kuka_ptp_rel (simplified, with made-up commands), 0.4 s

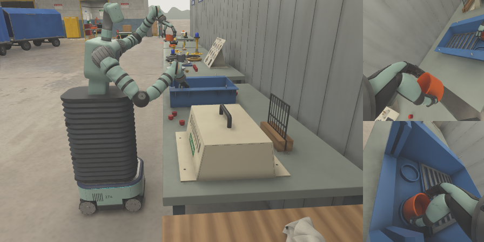R joints 46 29 -18 104 81 -112 32, 533 -128 49, -7 -10 -99, 70 70 -12, 54, tips 13 7 104, 18 73 106, 4 73 106. L joints 66 88 -6 104 134 -118 59, 473 349 382, 1 -1 -100, -95 30 -1, 54, tips 13 -7 105, 18 -73 105, 4 -74 106. Torso joints 182. Base. Camera 394 -1699 507, 7 93 -37, 100 -8 -2

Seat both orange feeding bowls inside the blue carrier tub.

R: PTP_REL {A1 -5.22, A2 -0.61, A3 2.76, A4 3.03, A5 -4.45, A6 7.38, A7 -6.28}
R: GRIP(38.7)
L: GRIP(38.9)
